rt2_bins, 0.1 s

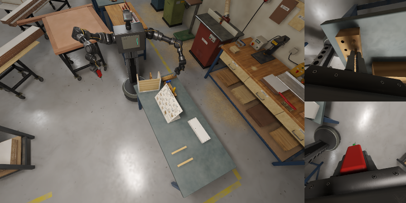R 505 -425 506, 0 0 -100, 72 -69 0, 42. L 393 566 70, -9 -33 -94, 97 -23 -1, 6. Base. Camera 1526 -146 1575, -45 15 -88, 26 96 4

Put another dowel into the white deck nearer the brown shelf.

0 128 128 128 128 128 128 180 130 124 140 128 129 130 255 128 128 128
